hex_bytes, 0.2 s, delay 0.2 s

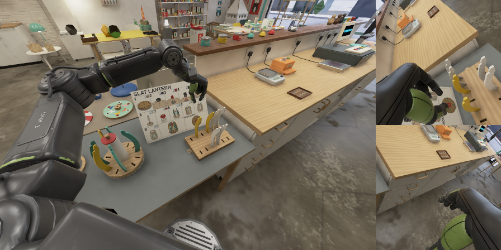R 422 212 133, 1 100 1, 53 -1 85, 96, tips 15 -12 123, 21 106 124, 4 106 125, -13 107 122, -28 104 102. L 42 317 466, 0 100 1, -85 1 -53, 6, tips 15 -32 124, 16 -62 125, 6 -43 74, -10 -40 66, -21 -39 59. Base. Head 17 46. Camera 1408, 0 72 70, 100 0 0

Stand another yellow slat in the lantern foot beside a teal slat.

800800800800800800000800800800800800800800800800800800800800800800800800800800800800F0B8008008008008008008008008008008008008008008007F881B7DF800800
